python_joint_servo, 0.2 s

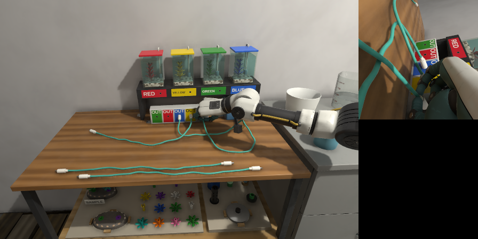R joints 22 32 68 27 -27 -39, 599 -547 26, 42 -52 -75, 90 35 26, 0, tips 19 37 105, 20 53 107, 7 44 63, -9 41 57, -21 41 52. Torso joints 337. Base. Camera 399 234 466, 32 -82 -48, -94 -34 -4
arm.servo_j([0.385, 0.565, 1.186, 0.479, -0.468, -0.689])
arm.gripper.move(0.000)
arm.move_thumb(0.019, 0.037, 0.105)
arm.move_index(0.020, 0.053, 0.107)
arm.move_middle(0.007, 0.044, 0.063)
arm.move_ring(-0.009, 0.041, 0.057)
arm.move_little(-0.021, 0.041, 0.052)
torso.move(0.337)
base.move(0.000, 0.000, 0.000)

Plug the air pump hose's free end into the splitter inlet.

arm.servo_j([0.409, 0.583, 1.156, 0.521, -0.464, -0.734])
arm.move_thumb(0.019, 0.047, 0.101)
arm.move_index(0.021, 0.043, 0.102)
arm.move_middle(0.007, 0.045, 0.063)
arm.move_ring(-0.010, 0.042, 0.056)
arm.move_little(-0.021, 0.042, 0.051)
